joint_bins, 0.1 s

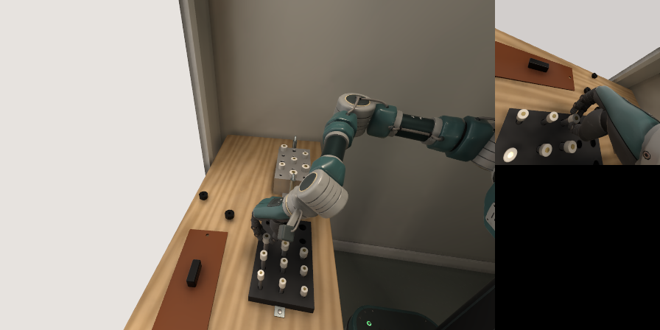R joints 95 18 -98 92 -122 92 -78, 599 14 940, 0 -1 -100, 89 -46 1, 15, tips 15 31 125, 24 60 126, 6 62 126, -10 40 66, -21 38 59. Torso joints 640. Base. Camera 583 391 1439, 13 -80 -59, -99 -15 -1

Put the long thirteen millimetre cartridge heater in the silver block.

128 128 128 128 128 128 128 0 128 129 127 128 128 128 128 129 127 128 128 128 128 128 128 128 128 128 128
